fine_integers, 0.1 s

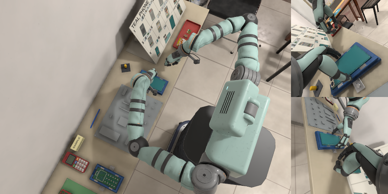R 414 -251 66, 0 1 -100, 80 61 0, 0, tips 14 31 90, 15 48 92, 5 37 62. L 479 -141 30, -2 0 -100, 0 100 0, 67, tips 13 1 104, 20 -79 105, 5 -79 105. Base. Camera 307 298 1257, 13 -26 -96, -91 -42 0
41403,-25103,6603,-13949,-28120,-86,0,1439,3098,9038,1543,4780,9152,543,3698,6200,47923,-14106,2958,-57,-31223,37,6678,1292,64,10447,1990,-7871,10550,535,-7876,10515,0,0,0

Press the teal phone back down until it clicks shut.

41406,-25093,6608,-13951,-28123,-77,0,1448,3082,9088,1559,4754,9164,536,3700,6190,47900,-14112,3701,-57,-31227,40,4551,1294,-1124,10448,1989,-6784,10550,535,-6683,10516,3,-2,1
